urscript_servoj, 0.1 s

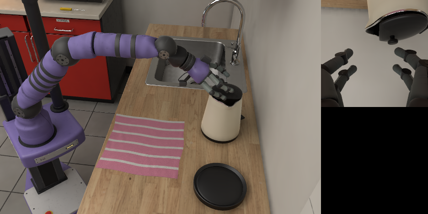R joints -37 35 12 56 -1 34 -97, 608 552 273, 52 65 -56, -78 63 0, 75, tips 18 -47 147, 18 45 147, -18 45 147, -18 -45 147. Torso joints 455. Camera 1143 -135 887, -61 46 -65, 60 80 0
servoj([-0.6474, 0.6060, 0.2070, 0.9797, -0.0091, 0.5908, -1.7007])
rq_move(102)
set_thumb([0.018, -0.047, 0.147])
set_index([0.018, 0.045, 0.147])
set_middle([-0.018, 0.045, 0.147])
set_ring([-0.018, -0.045, 0.147])
set_torso([0.455])

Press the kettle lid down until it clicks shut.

servoj([-0.6251, 0.6095, 0.1931, 1.0530, 0.0545, 0.5174, -1.7698])
rq_move(93)
set_thumb([0.018, -0.048, 0.146])
set_index([0.018, 0.048, 0.146])
set_middle([-0.018, 0.048, 0.146])
set_ring([-0.018, -0.048, 0.146])
